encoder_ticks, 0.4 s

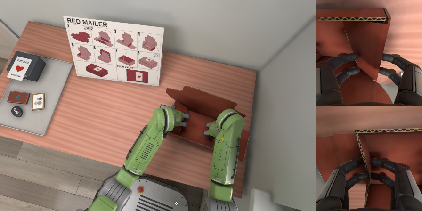R joints -10 18 8 79 128 133 51, 538 -130 23, 1 -5 -100, 1 100 -5, 0, tips 20 -7 139, 18 8 130, -18 8 130, -18 -8 130. L joints -13 -1 23 87 151 102 70, 560 70 49, 38 -14 -91, 6 99 -13, 44, tips 18 30 131, 18 -30 130, -18 -30 131, -18 30 131. Torso joints 720. Base. Camera 304 70 981, 28 9 -96, 34 -94 1
1934,2255,2136,2945,3508,3557,2628,0,20,-7,139,18,8,130,-18,8,130,-18,-8,130,1895,2033,2314,3033,3767,3209,2844,44,18,30,131,18,-30,130,-18,-30,131,-18,30,131,720,0,0,2048

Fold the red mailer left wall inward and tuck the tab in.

1933,2259,2132,2939,3512,3550,2632,0,20,2,134,18,0,126,-18,-1,125,-18,1,125,1854,1973,2280,3098,3739,3028,2965,43,19,29,131,18,-29,131,-18,-30,130,-18,30,131,720,0,0,2048
